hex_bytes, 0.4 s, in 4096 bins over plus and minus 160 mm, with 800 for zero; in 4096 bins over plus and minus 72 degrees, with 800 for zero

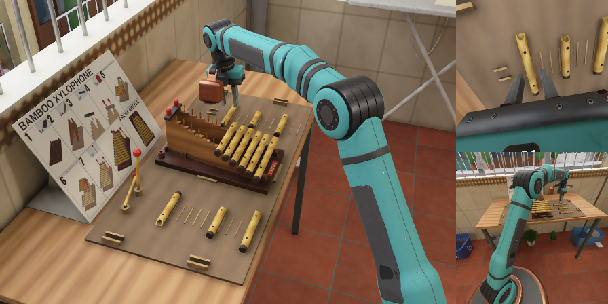R 8 801 1330, 14 99 -5, 93 -14 -33, 32. Camera 1646, 0 60 80, 100 0 0

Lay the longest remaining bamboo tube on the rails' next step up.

8027F5875800800800B50
